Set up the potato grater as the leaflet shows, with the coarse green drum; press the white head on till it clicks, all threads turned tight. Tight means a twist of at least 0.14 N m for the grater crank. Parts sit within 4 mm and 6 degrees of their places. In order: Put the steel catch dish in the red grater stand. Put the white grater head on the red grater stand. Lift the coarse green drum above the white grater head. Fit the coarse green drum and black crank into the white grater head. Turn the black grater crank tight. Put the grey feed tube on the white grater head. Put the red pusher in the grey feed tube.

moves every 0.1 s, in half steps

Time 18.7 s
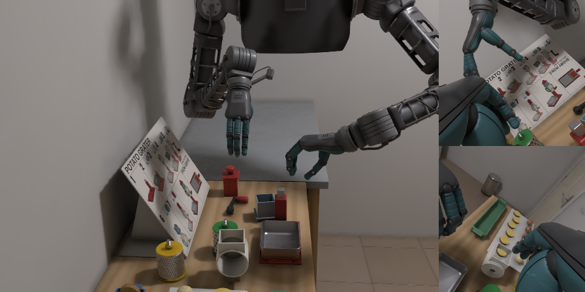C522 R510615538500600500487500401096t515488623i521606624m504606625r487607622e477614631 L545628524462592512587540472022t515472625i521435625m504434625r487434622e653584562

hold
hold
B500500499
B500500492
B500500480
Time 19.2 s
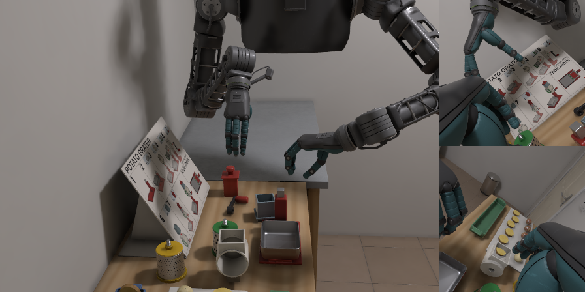C522 R509615539500600500485500401096t515488623i521606624m504606625r487607622e477614632 L543628524462592513587540470022t515472625i521435625m504434625r487434622e652584561

B500500465
B500500452
B500500441
B500500433
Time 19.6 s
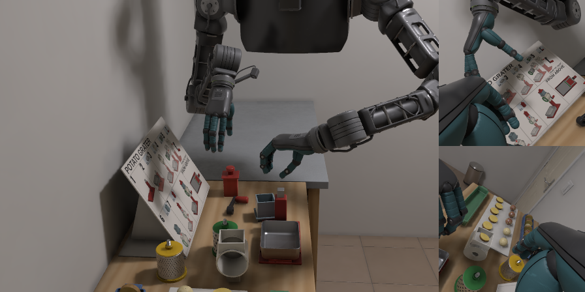C522 R495615547500600500471500404096t515488623i521606624m504606625r487607622e478614642 L527628527464591519581540457022t515472625i521435625m504434625r487434622e642584549

B500500428
B500500426
B500500428
B500500433
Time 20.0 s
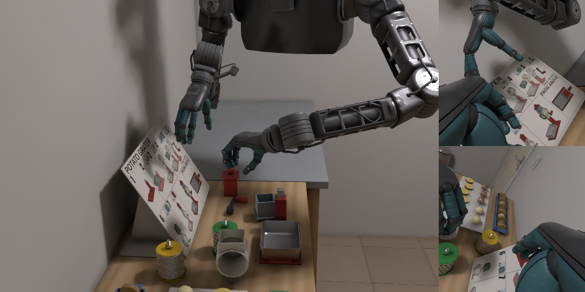C522 R480615560500600500453500412096t515488623i521606624m504606625r487607622e482614659 L507628535469591525571540443022t515472625i521435625m504434625r487434622e622584532

B500500440
B500500450
B500500463
B500500477
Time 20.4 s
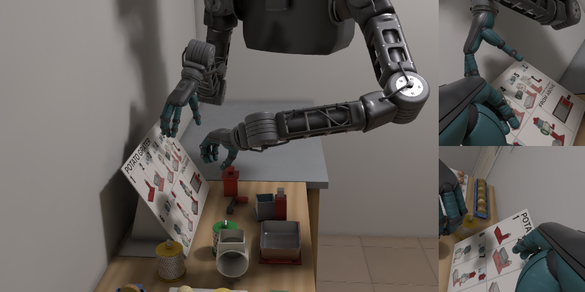C522 R469615574500600500439500421096t515488623i521606624m504606625r487607622e486614670 L491628544473592530561540432022t515472625i521435625m504434625r487434622e605584523

hold
hold
L500500497t500501500i500499500m500499501r500499500 B500500500
L500502484502492494500t500513500i500487500m500487501r500487500
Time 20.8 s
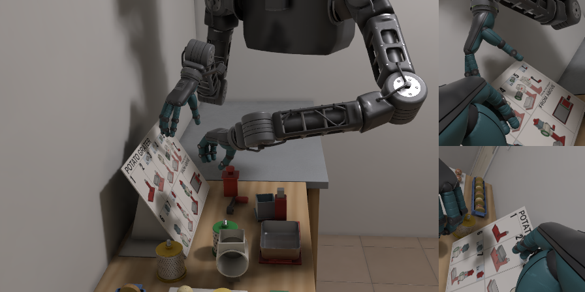C522 R469615574500600500438500421096t515488623i521606624m504606625r487607622e487614671 L491628544474592530561540432024t515473625i521434625m504434625r487433622e604584523

L503504466505484488500t500524500i500475500m500476500r500477500
L508504431508474481500t500528500i500472500m500476500r501478501
L511506402512466473500m500481499r500481500
L512506388511462471500
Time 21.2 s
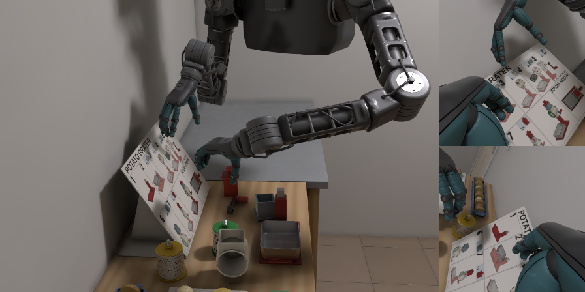C522 R468615574500600500438500421096t515488623i521606624m504606625r487607622e487614671 L493630528482593532580533449081t515501625i521405626m504406625r487407622e604581521

L515508385509464471500r500494499
L515514385505464473500
L515522388505464473500e481474482
L518538398504462470500
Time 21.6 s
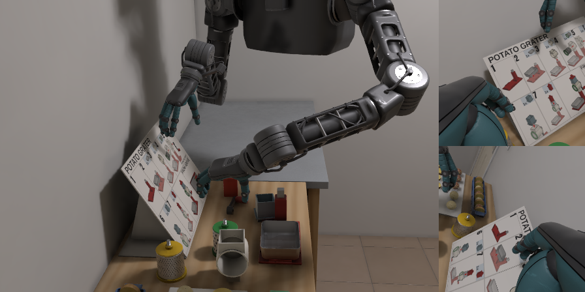C522 R468615574500600500438500421096t515488623i521606624m504606625r487607622e487614671 L497634503493594534595516475084t515503625i521404626m504404625r488403622e601576517

L519550409502462470500
L513550438501470477500
L509538464500480484500
L504522483499490492500
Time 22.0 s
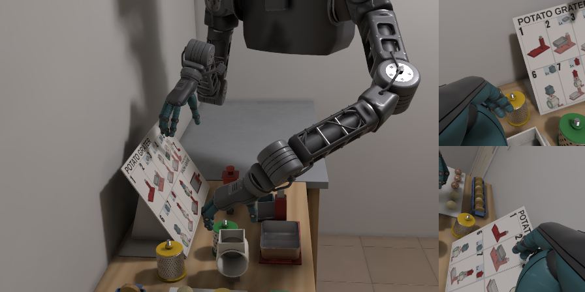C522 R468615574500600500438500421096t515488623i521606624m504606625r487607622e487614671 L500643491501594535600501494084t515503625i521404626m504404625r488403622e596575516

L501510493
hold
hold
hold
L502508504
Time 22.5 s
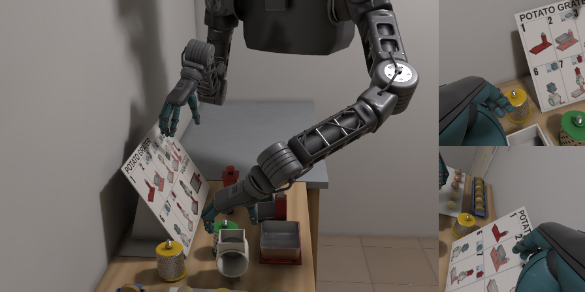C522 R468615574500600500438500421096t515488623i521606624m504606625r487607622e487614671 L499644491502594534600500495084t515503625i521404626m504404625r488403622e595575516

L502520510
L502536517
L502546520501498498500
L500548518
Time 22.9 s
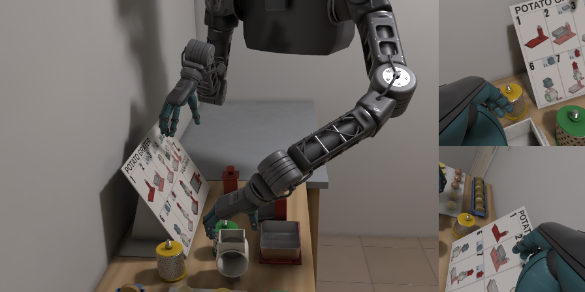C522 R468615574500600500438500421096t515488623i521606624m504606625r487607622e487614671 L500650494502594534600500495084t515503625i521404626m504404625r488403622e595578518

L500542516
L501528511
L501516506
hold
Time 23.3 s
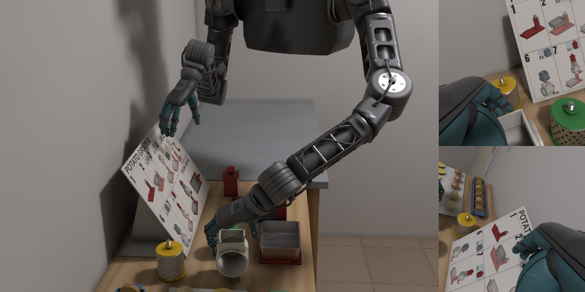C522 R468615574500600500438500421096t515488623i521606624m504606625r487607622e487614671 L500657496502594535600500496084t515503625i521404626m504404625r488403622e594581520

L500502500
hold
hold
Lt500497500i500504500m500505501r500505500
Lm500505501
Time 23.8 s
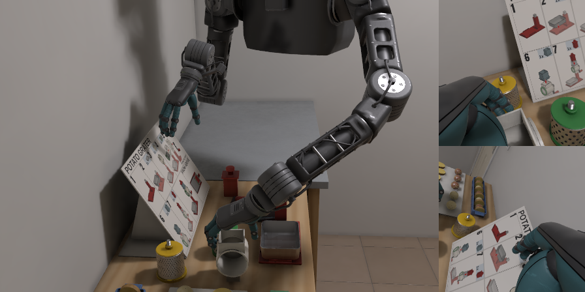C522 R468615574500600500438500421096t515488623i521606624m504606625r487607622e487614671 L500657496502594535600500496080t515501625i521406626m504406626r488405622e594581520

Lt500497500i500504500m500505500r500505500
Lt500497500i500504500m500504500r500505500
Lt500497500i500504500m500505500r500505500
Li500504500m500505500r500505500
